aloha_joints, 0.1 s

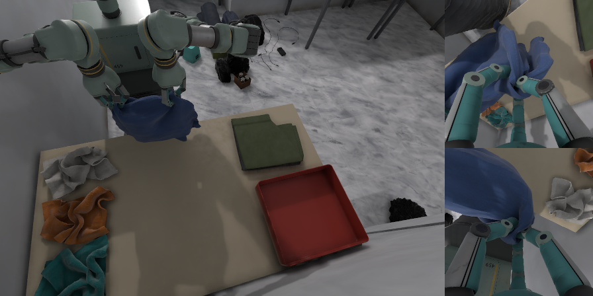R joints 123 19 -86 102 -97 119 -40, 385 -33 311, 0 0 -100, -7 -100 0, 13, tips 0 -9 146, -9 4 143, -22 10 143. L joints 114 34 -74 107 -117 143 111, 397 153 312, 0 0 -100, 5 100 0, 13, tips 0 -5 143, 18 -9 146, -15 -10 142. Torso joints 258. Base. Camera 886 153 897, -41 16 -90, 27 96 5
[1.992, 0.601, -1.296, 1.875, -2.046, 2.503, 1.945, 0.09, 0.000, -0.005, 0.143, 0.018, -0.009, 0.146, -0.015, -0.010, 0.142, 2.150, 0.329, -1.503, 1.779, -1.689, 2.081, -0.703, 0.09, 0.000, -0.009, 0.146, -0.009, 0.004, 0.143, -0.022, 0.010, 0.143, 0.258, 0.000, 0.000, 0.000]

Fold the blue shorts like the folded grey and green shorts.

[1.938, 0.610, -1.284, 1.908, -2.064, 2.471, 1.993, 0.10, 0.000, -0.024, 0.128, -0.015, 0.009, 0.123, 0.005, 0.002, 0.130, 2.116, 0.329, -1.518, 1.801, -1.710, 2.052, -0.689, 0.13, 0.000, 0.015, 0.130, -0.030, -0.017, 0.117, 0.000, 0.000, 0.132, 0.258, 0.000, 0.000, 0.000]
